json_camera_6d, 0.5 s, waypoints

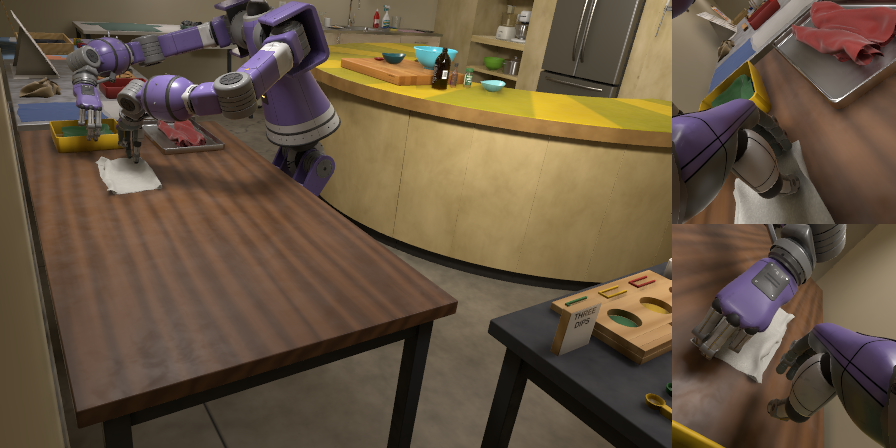R -698 -256 1527, -17 95 26, 52 32 -80, 34, tips 15 22 124, 23 71 125, 6 72 125, -10 40 66. L -589 -198 1565, -12 91 39, 51 40 -76, 32, tips 15 -23 124, 23 -70 125, 6 -70 125, -10 -40 66. Base. Camera 1409, 8 -91 -41
{"right": {"position": [-0.698, -0.256, 1.527], "rotation": [0.839, -0.001, 0.544, 0.516, 0.315, -0.796], "gripper": 0.034, "thumb": [0.015, 0.022, 0.124], "index": [0.023, 0.071, 0.125], "middle": [0.006, 0.072, 0.125], "ring": [-0.010, 0.040, 0.066]}, "left": {"position": [-0.589, -0.198, 1.565], "rotation": [0.852, -0.110, 0.512, 0.510, 0.395, -0.764], "gripper": 0.032, "thumb": [0.015, -0.023, 0.124], "index": [0.023, -0.070, 0.125], "middle": [0.006, -0.070, 0.125], "ring": [-0.010, -0.040, 0.066]}, "base": [0.000, 0.000, 0.000]}

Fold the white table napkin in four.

{"right": {"position": [-0.698, -0.255, 1.527], "rotation": [0.839, -0.001, 0.544, 0.516, 0.315, -0.796], "gripper": 0.034, "thumb": [0.015, 0.022, 0.124], "index": [0.023, 0.071, 0.126], "middle": [0.006, 0.072, 0.125], "ring": [-0.010, 0.040, 0.066]}, "left": {"position": [-0.589, -0.194, 1.566], "rotation": [0.853, -0.111, 0.511, 0.510, 0.392, -0.766], "gripper": 0.022, "thumb": [0.015, -0.028, 0.124], "index": [0.023, -0.065, 0.125], "middle": [0.006, -0.066, 0.125], "ring": [-0.010, -0.040, 0.066]}, "base": [0.000, 0.000, 0.000]}
